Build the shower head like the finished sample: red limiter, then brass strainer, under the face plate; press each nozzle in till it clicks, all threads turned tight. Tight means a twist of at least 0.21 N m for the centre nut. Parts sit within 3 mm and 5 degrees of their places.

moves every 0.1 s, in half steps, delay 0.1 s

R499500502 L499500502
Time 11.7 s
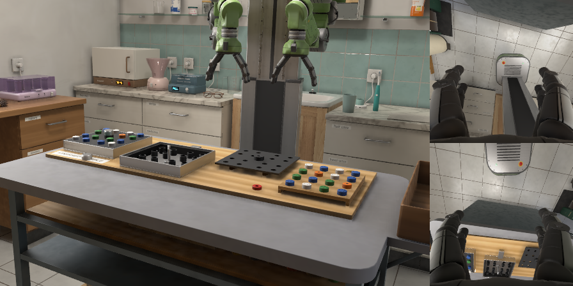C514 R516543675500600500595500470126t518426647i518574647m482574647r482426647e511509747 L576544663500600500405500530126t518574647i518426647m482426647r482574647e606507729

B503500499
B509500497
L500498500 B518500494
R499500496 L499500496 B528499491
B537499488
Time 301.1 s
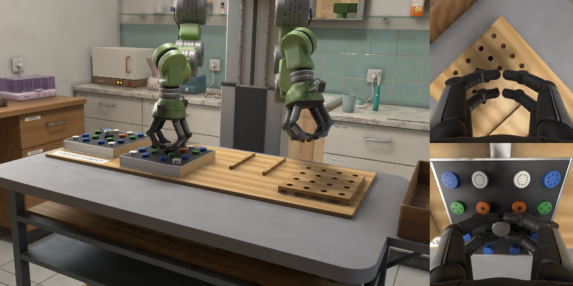C514 R472585565500600500590500456004t518489629i518509629m482512630r482488630e477529642 L564567524511593464405500470002t518509630i518491630m482490631r482509631e564544615

R499496504500530500500t500506496i500489493m500487492
R501496504500554500500i500490494r500513492
R501496504498544499500t500507495i500489493m500485491r500513491
Rt500507496i500489492m500484490r500515490
Rt500509496i500486492m500484491r500517489
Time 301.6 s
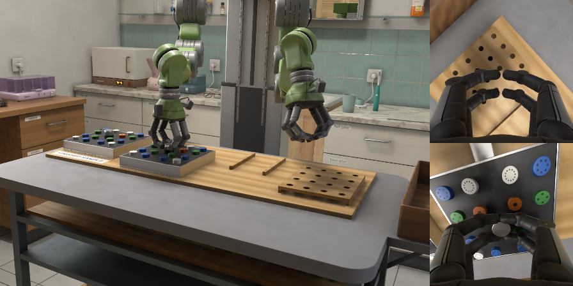C514 R472585565499600500575500434000t518491627i518506628m482509628r482492629e477530642 L564567524511593464405500470002t518509630i518491630m482490631r482509631e564544615

Rt500508497i500488493m500486492r500516491
R501494504501504498500t500506498i500489495m500488494r500514493
R501496504501522498500t500504498i500491496m500490495r500511494
R501496504501536498500t500503499i500494498m500492497r500508496
R501498504500528500500t500501500i500496499m500494498r500506497
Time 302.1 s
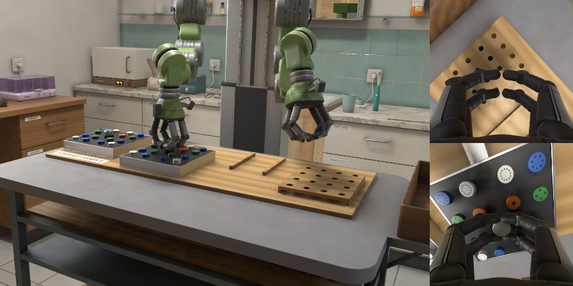C514 R472585565500600500566500425000t519492629i518506629m482509630r482492630e477530642 L564567524511593464405500470002t518509630i518491630m482490631r482509631e564544615

Rt500501500i500498499m500496498r500505497
Rt500501500i500499500m500497499r500504498
R501498504501504498500t500500501m500498499r500503498
Ri500500501r500502499
R501498504501506498500t500499500m500498499r500501499
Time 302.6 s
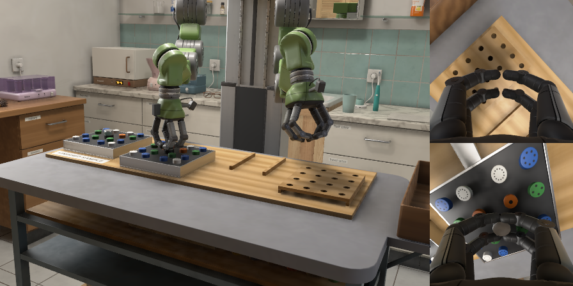C514 R472585565499600500562500422000t519491630i518506629m482510630r482492631e477531642 L564567524511593464405500470002t518509630i518491630m482490631r482509631e564544615

R501498504501522498500i500501500
R501498504501536498500i500501501m500499500
R501498504500530500500
hold
Ri500502501r500500501
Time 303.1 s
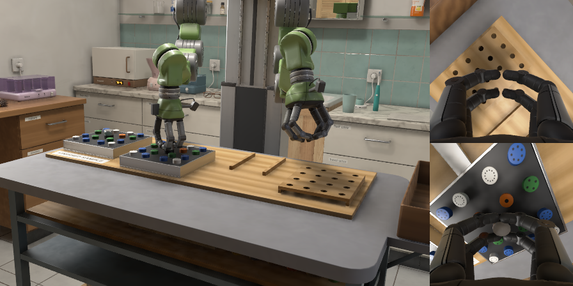C514 R472585565499600499548500413000t519490630i518506629m482510631r482492630e477532642 L564567524511593464405500470002t518509630i518491630m482490631r482509631e564544615

hold
R501498504501508498500
R501498504501524498500
R501498502501538498500r500499500
R501498502501532498500
hold
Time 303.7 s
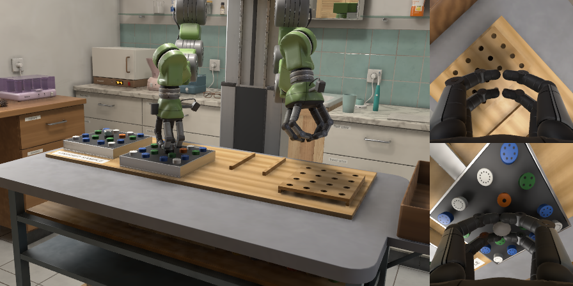C514 R472585565499600500535500406000t519490630i518506629m482511631r482493630e477532642 L564567524511593464405500470002t518509630i518491630m482490631r482509631e564544615

hold
R499498504501524498500m500498499
R499498504501542498500
R499498504501534498500
Rt500501500m500497499
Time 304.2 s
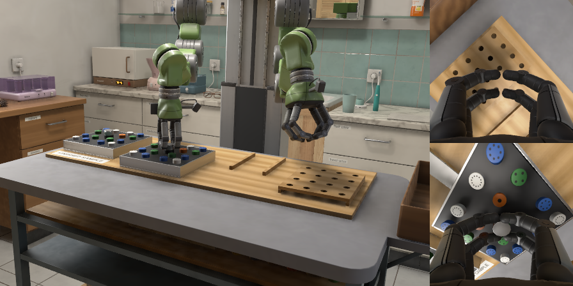C514 R472585565499600500518500402000t519490630i518506629m482511630r482492630e477533642 L564567524511593464405500470002t518509630i518491630m482490631r482509631e564544615

Ri500501501r500501500
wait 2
Rr500500501
R499498502501518498500i500502502m500498499
R499498502501538498500
R499498504499540498500
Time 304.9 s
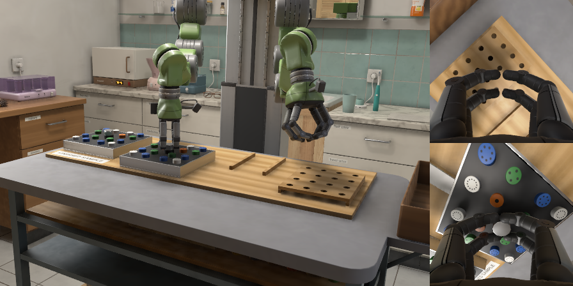C514 R472585565499600500508500400000t519490630i518506629m482511630r482493631e477533641 L564567524511593464405500470002t518509630i518491630m482490631r482509631e564544615

R499498504499526498500r500499500
hold
hold
R499498504501530498500
R499498504501546498500
